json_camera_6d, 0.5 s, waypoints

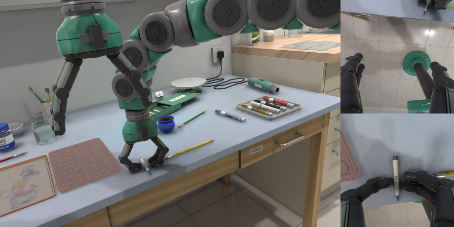R -66 147 719, 10 93 36, 92 -23 33, 21, tips 0 -20 129, 12 18 130, -12 18 130. L -106 -5 426, 10 93 35, 85 -27 46, 126, tips 0 75 145, 12 -74 147, -12 -74 147. Camera 384, -10 -93 -36
{"right": {"position": [-0.066, 0.147, 0.719], "rotation": [-0.389, -0.296, 0.872, 0.916, -0.227, 0.332], "gripper": 0.021, "thumb": [0.000, -0.020, 0.129], "index": [0.012, 0.018, 0.130], "middle": [-0.012, 0.018, 0.130]}, "left": {"position": [-0.106, -0.005, 0.426], "rotation": [-0.519, -0.254, 0.816, 0.848, -0.269, 0.456], "gripper": 0.126, "thumb": [0.000, 0.075, 0.145], "index": [0.012, -0.074, 0.147], "middle": [-0.012, -0.074, 0.147]}}

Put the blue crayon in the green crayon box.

{"right": {"position": [-0.065, 0.151, 0.720], "rotation": [-0.389, -0.294, 0.873, 0.915, -0.229, 0.331], "gripper": 0.008, "thumb": [0.000, -0.012, 0.130], "index": [0.012, 0.012, 0.131], "middle": [-0.012, 0.011, 0.131]}, "left": {"position": [-0.106, -0.005, 0.426], "rotation": [-0.519, -0.254, 0.816, 0.848, -0.269, 0.456], "gripper": 0.126, "thumb": [0.000, 0.075, 0.145], "index": [0.012, -0.074, 0.147], "middle": [-0.012, -0.074, 0.147]}}
